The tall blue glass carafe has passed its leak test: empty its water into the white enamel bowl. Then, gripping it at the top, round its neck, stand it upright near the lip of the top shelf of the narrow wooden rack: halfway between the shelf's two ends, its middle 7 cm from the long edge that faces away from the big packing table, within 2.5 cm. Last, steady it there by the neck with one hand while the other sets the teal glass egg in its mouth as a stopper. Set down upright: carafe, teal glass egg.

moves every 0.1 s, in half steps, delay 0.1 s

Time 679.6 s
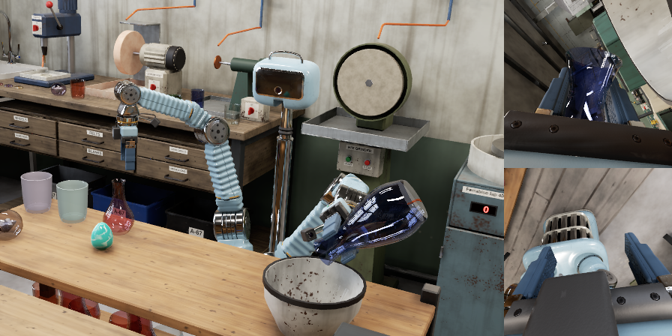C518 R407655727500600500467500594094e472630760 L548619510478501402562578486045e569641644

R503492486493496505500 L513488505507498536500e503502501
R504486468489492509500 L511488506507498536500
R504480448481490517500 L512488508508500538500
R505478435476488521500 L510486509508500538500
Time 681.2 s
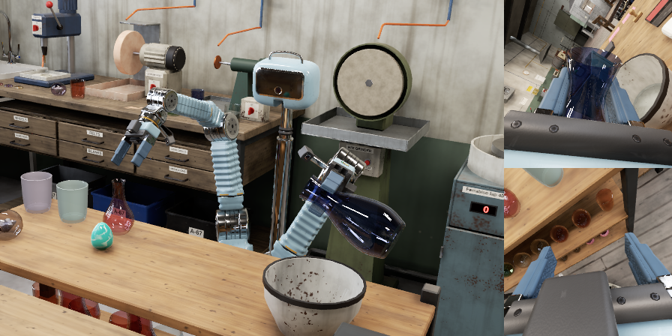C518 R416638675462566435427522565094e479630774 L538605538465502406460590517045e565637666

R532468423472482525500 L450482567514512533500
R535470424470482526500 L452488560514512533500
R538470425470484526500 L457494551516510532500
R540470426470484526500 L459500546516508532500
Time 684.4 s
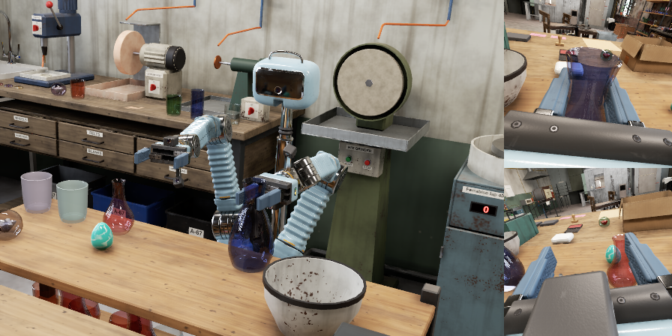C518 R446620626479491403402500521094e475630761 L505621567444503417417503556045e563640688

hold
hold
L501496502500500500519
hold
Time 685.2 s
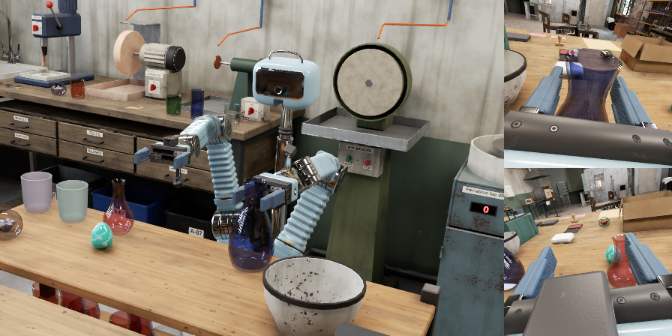C518 R446620626479491403402500521094e475630761 L505621567444503417418503556064e563639688

L521490539503500501500
L520490561504504498500
L510494574505508496500
L485500582506514493500
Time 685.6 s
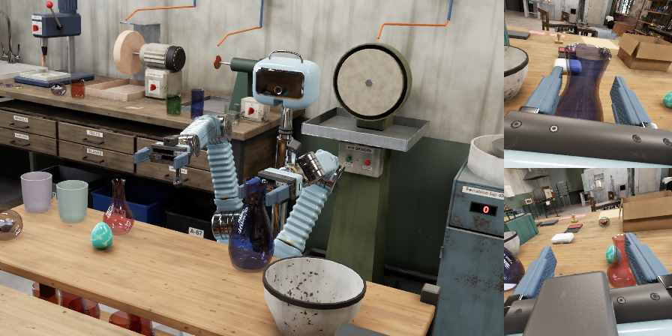C518 R446620626479491403402500521094e475630761 L508620575442505418418502558064e562642695

L462506584509518490500
L432514570510524487500
L412518553512528488500
L394522526511532489500
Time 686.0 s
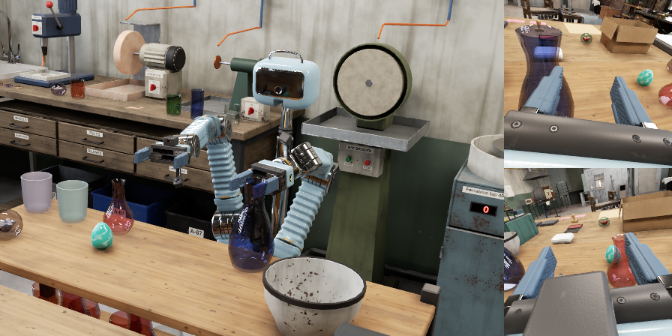C518 R446619626479491403402500521094e475630761 L499622590433513427427504568064e559645703

L385524506509532490500
L381526490509534492500
L379526482508534492500
L379526478508534492500
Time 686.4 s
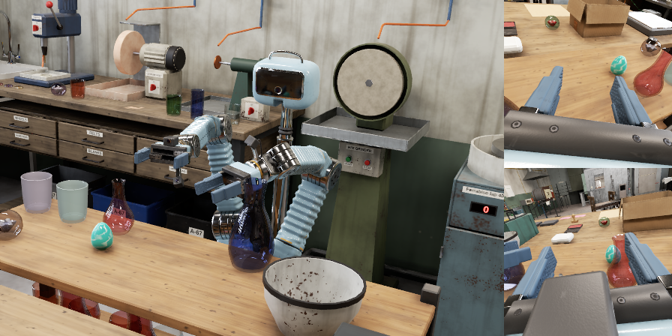C518 R446620626479491403402500521094e475630761 L477627590420523444443504582064e559640693

L381530477506536493500
L385532480507536495500
R503496501 L391532484507534495500
L403530487506532493500
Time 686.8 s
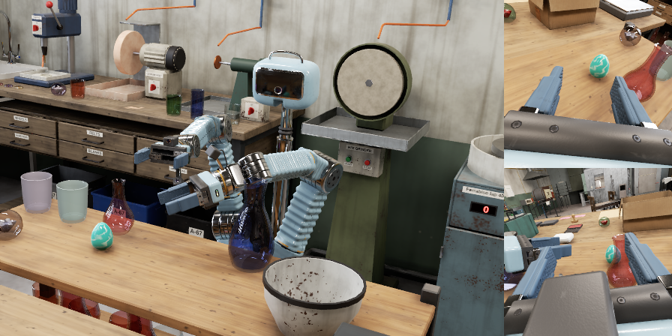C518 R446620626479491403402500521094e475630761 L454634586411529465464502593064e556633671

L418528492504528494500
L437522495503522497500
L453514496504518498500
L473506498
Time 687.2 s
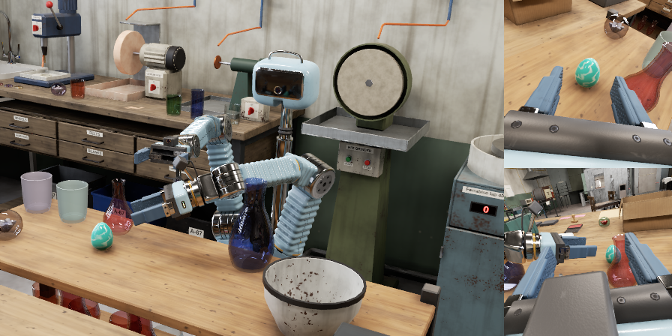C518 R446620625479491403402500521094e475630761 L437640584407534484483499599064e547631650

L489502500500504500500
hold
hold
L503496501500500500500
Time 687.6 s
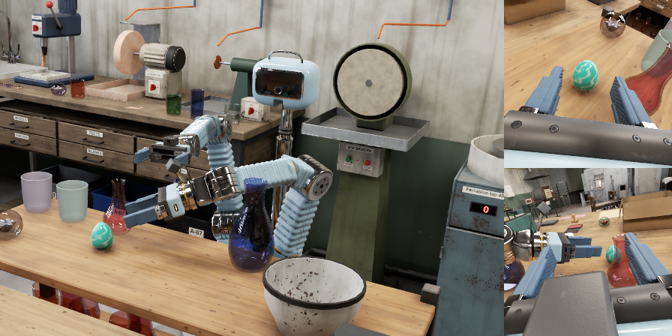C518 R446619626479491403402500521094e475630761 L435641584407534486485499599064e546631649

hold
hold
hold
L490510502
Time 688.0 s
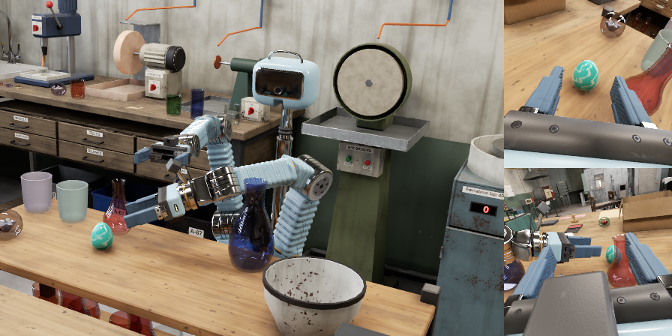C518 R446619625479491403402500521094e475630761 L436641584407534486485499599064e546631649

L477524501
L458538498
L450540495498500501500
L443536494
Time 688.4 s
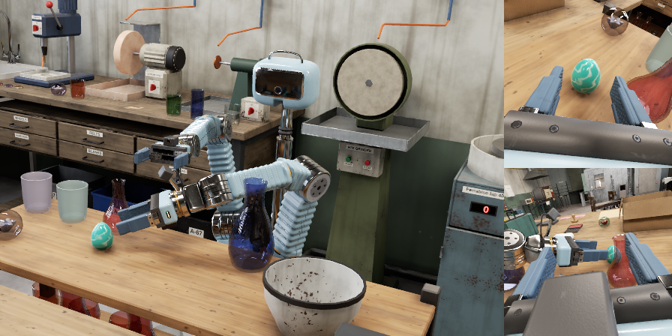C518 R446619626479491403402500521094e475630761 L430646583407535486485499599064e544631646

L446526495
L455516496
L466510497
L482502499
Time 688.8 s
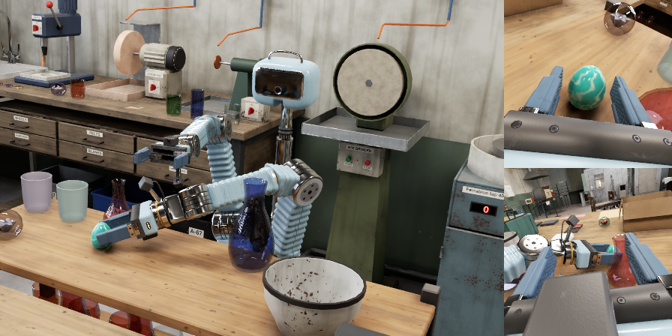C518 R446620625479491403402500521094e475630761 L420652582407534486485500599064e538632639

hold
L501496502
hold
hold
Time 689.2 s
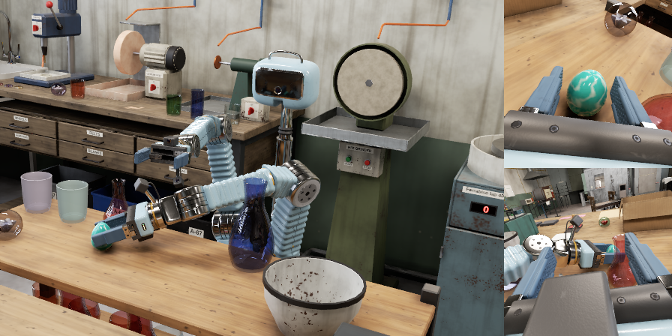C518 R446619626479491403402500521094e475630761 L418653581407534486485500599064e537632638

hold
R501496502500500500488 L502496504500500500460
L502496504500500500460
L502496504500500500460
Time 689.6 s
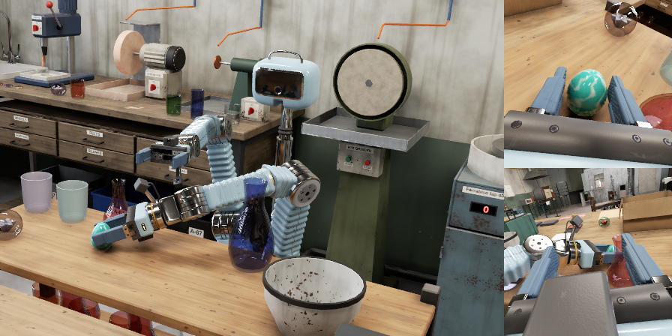C518 R446619625479492403402500521082e475630761 L418653581407534486485500599047e537632638

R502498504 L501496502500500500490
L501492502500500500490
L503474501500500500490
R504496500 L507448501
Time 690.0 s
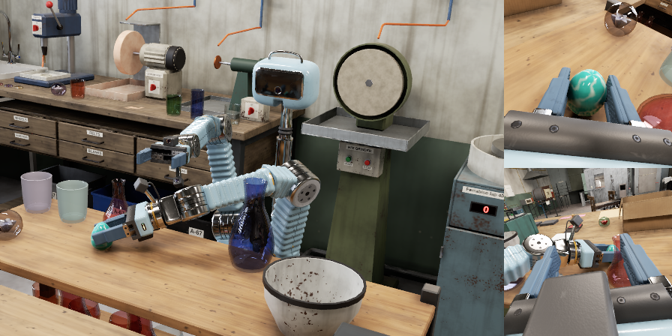C518 R446620625479492403402500521082e475630761 L418652581407535486485499599046e537632638

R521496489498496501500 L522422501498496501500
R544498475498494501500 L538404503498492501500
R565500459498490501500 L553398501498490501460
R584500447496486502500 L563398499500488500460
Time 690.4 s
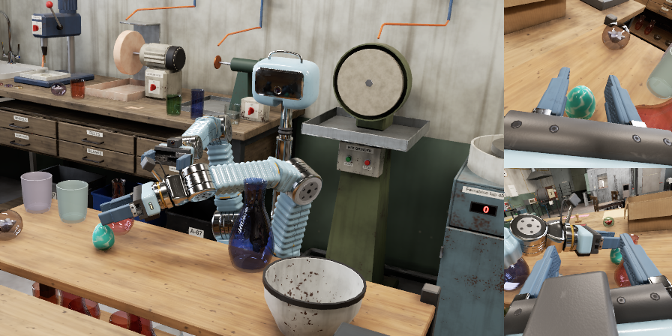C518 R451620622482491402402500518082e475629759 L423638581408534483482500598047e538631640

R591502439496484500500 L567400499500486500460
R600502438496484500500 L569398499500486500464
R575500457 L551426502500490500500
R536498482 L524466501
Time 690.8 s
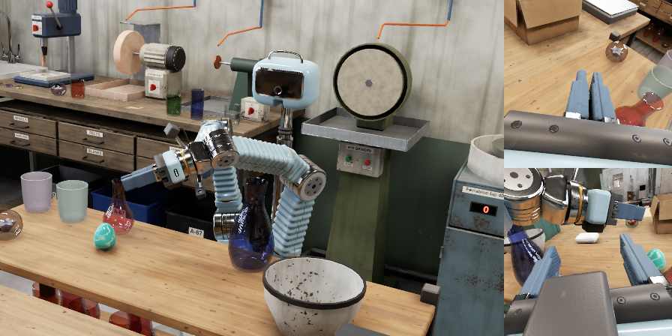C518 R469621610492489401400500508082e477630749 L436618581410534475473500596000e541630646

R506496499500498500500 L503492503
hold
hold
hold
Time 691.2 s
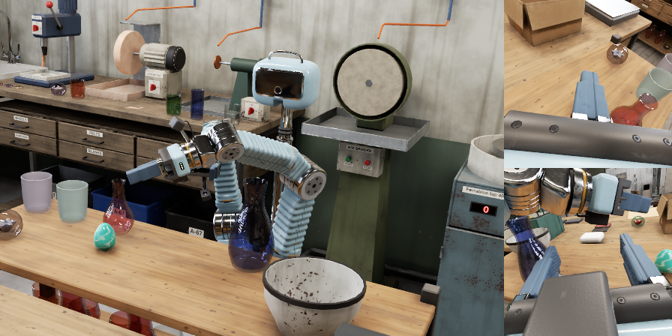C518 R471621608493489401400500507082e478630747 L437617581410535474472500596000e541630647

R487496516500502500500 L502496504500500500540
R470496532500506500500 L501496502500500500540
R453496553500510500500 L502496504500500500540
R444496561502512499500 L501496502500500500540
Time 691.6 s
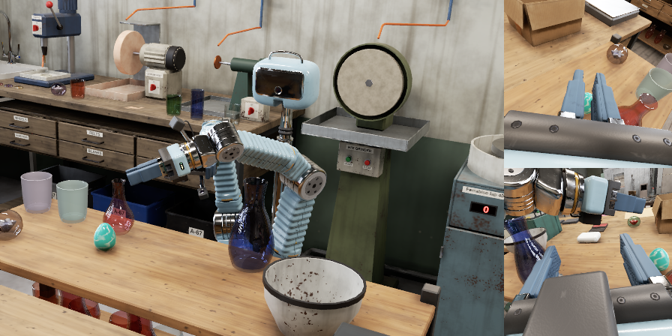C518 R467621612490489401400500510082e478629749 L437617581410535474472500596022e541630647

R434494570502512499500 L502496504500500500537
R428494575502514499500
R431496573503514501500
R440496567503512501500
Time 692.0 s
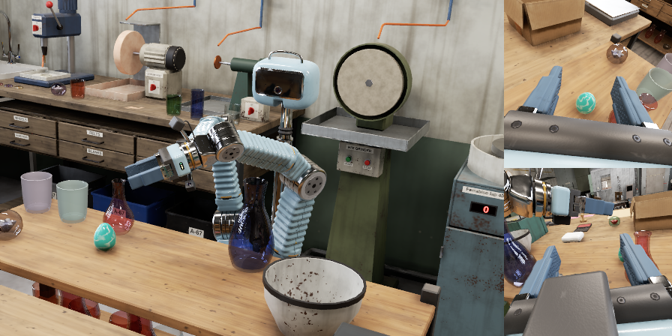C518 R452620627481490402402500519082e478629764 L437617581410535474472500596066e541630647

R444496557500510500500
R453496548500508500500
R465496539500506500500
R474498531502506499500
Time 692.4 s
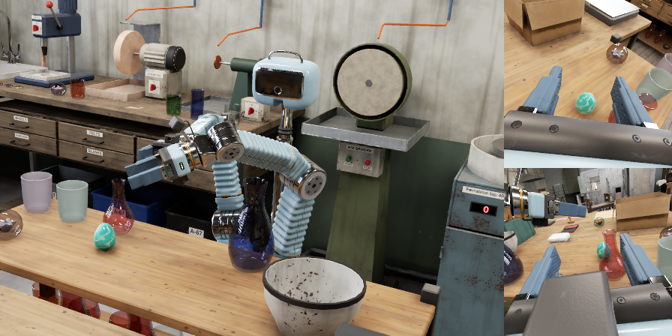C518 R443620637475491404403500525082e478630771 L437617581410535474472499596066e541630647

R486496519
hold
R499496503
hold
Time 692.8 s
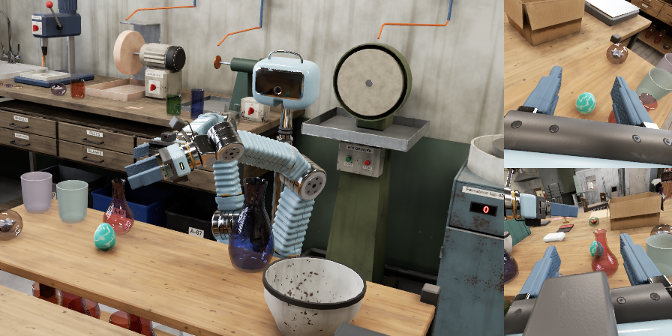C518 R441620639474491404404500527082e478630772 L437617581410535474472500596066e541630647

hold
hold
L497516503498502501500
L493538505498506501500
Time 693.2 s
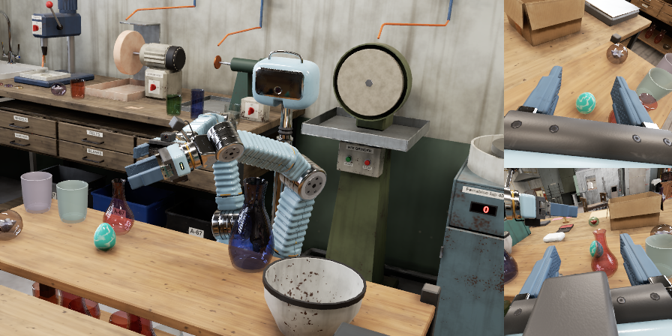C518 R441620639474491404404500527082e478630772 L437617581410534474472500596066e542630647

L488562507500510500500
L484576509500512500500
L480588509500514500500
L477590508500514500500
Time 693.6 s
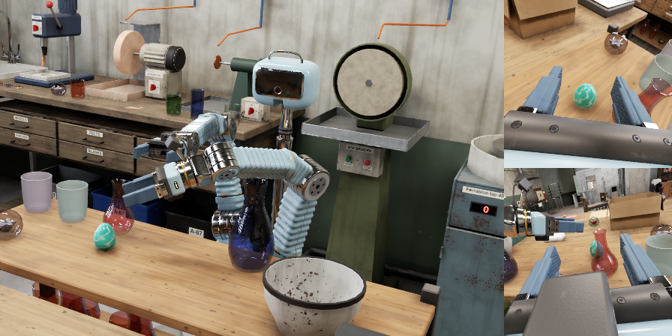C518 R441620639474491404404500527082e478630772 L434630582408534480478500598066e544631647

L469588504500510500500
L465580500500506500500
L460562498
L457548497
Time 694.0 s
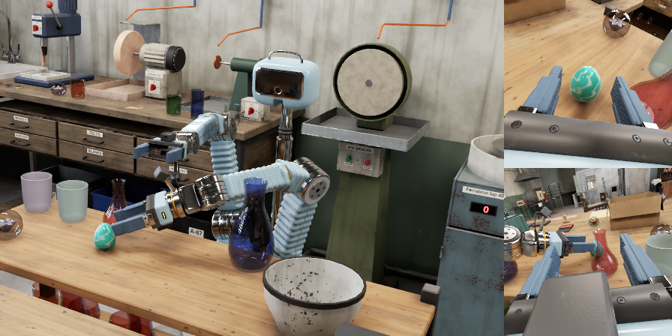C518 R441620639474491404404500527082e478630772 L428647582407534486485500599066e543631643

L462530497
L469518498
L482506499
L494500501
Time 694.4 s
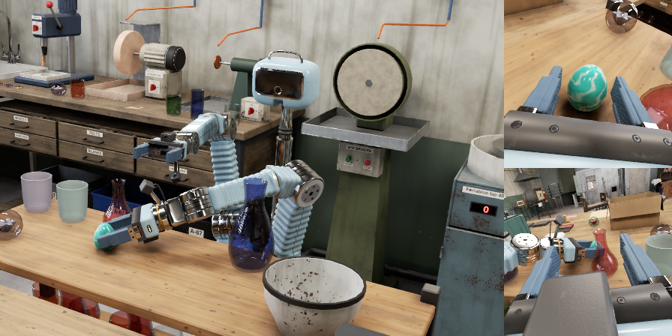C518 R440620639474491404404500527082e478630772 L420654581407534486485500599066e538632638

hold
hold
L501496502500500500460
L501496502500500500460
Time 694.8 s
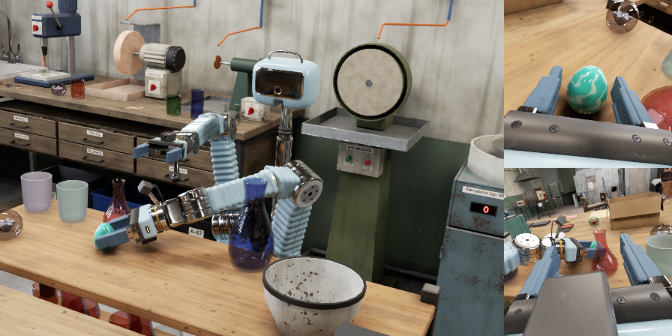C518 R441620639474491404404500527082e478630772 L420654581407534486485500599065e538632638

L501496502498500501460
L501496502498500501460
L501496502500500500490
L501496502500500500490
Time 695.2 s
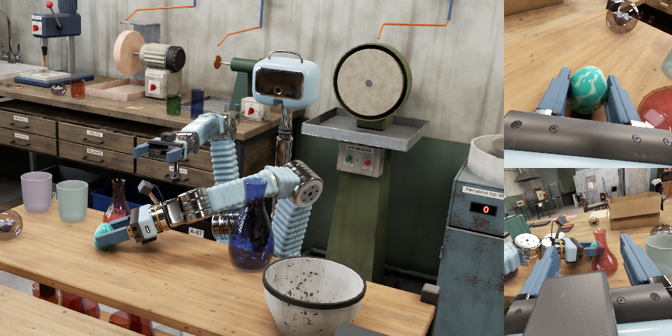C518 R441620639474491404404500527082e478630772 L420654581407534486485500599046e538632638

R513498494498498501500 L503484503500500500490
R529496481498496501500 L503464503
R551496461498492501500 L510438502500498500500
R571496443498488501500 L521416504498496501500
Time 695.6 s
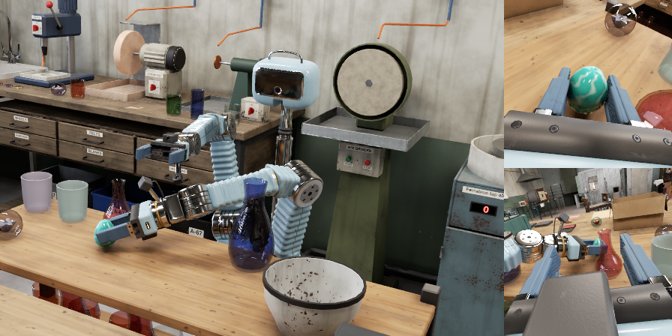C518 R444620636475491404403500525082e478630771 L420650581407534486485500599046e538632638

R583498434498486501500 L537404506498492501500
R594496429498484501500 L553400508498488501500
R596498429498484501500 L560402509500486500500
R597498428496484500500 L565402509501486502500
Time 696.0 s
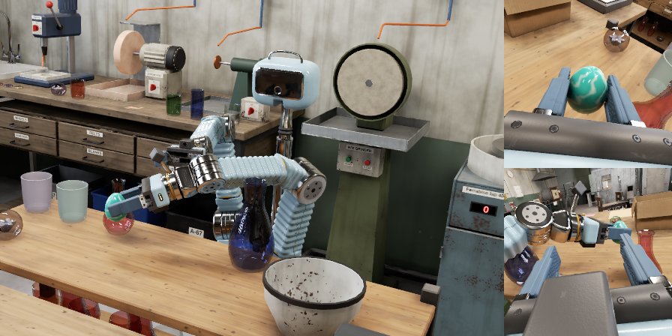C518 R462620621486490402401500514082e479629758 L430630582409534479478501597046e542631644

R596500429496486500500 L566404507501486502500
R596500429496486500500 L567404504500484500500
R596500429498486501500 L567410504500484500500
R594502429498486501500 L566416502498484501500
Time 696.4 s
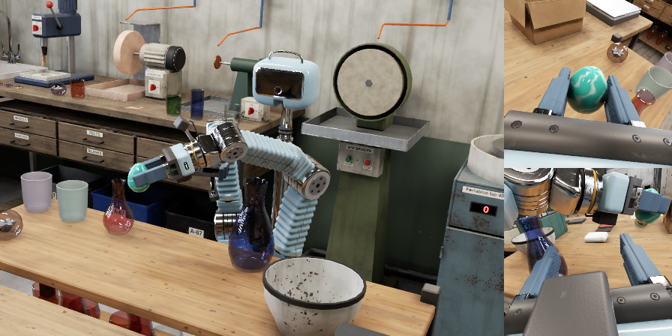C518 R478621608494488401400500506082e481629748 L441615582411534471469500595046e544630649

R593502432498486501500 L564426501498486501500
R591504433498488501500 L558436499500486500500
R581502441498490501500 L547450497500488500500
R572502450498490501500 L536460498500492500500
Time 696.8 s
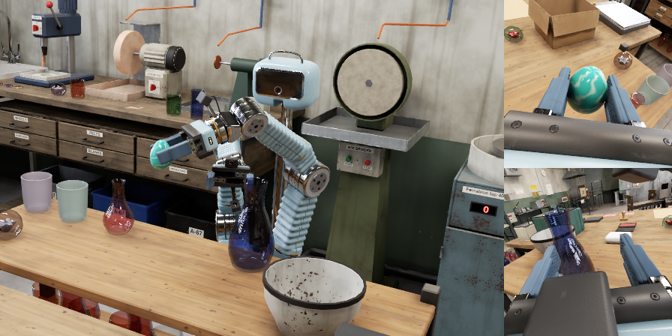C518 R498622592504487401400500496082e488633730 L454600581414534461459500591046e544630653

R555502461497492499500 L522472501498496501500
R544502470497494499500 L512484502
R532498482498496501500
hold
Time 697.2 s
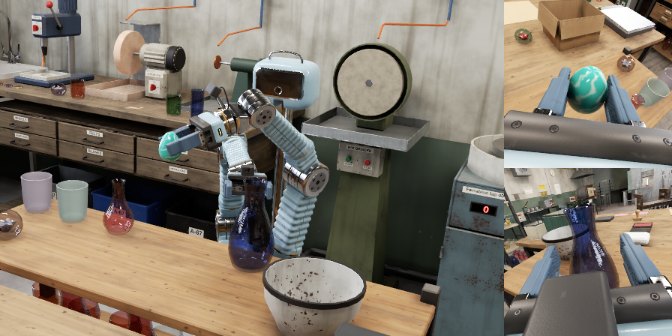C518 R507623585508486401400500492082e490635724 L457597581415534459457501590046e544630653

R503496501
hold
hold
hold
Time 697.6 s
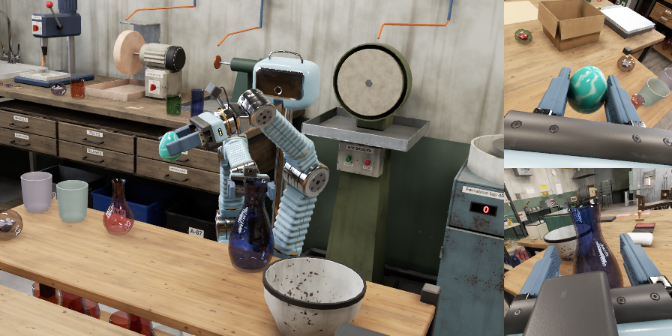C518 R508623585508486401400500492082e491636722 L457597581415534459457501590046e544630653

L502496504
hold
R502494504
hold
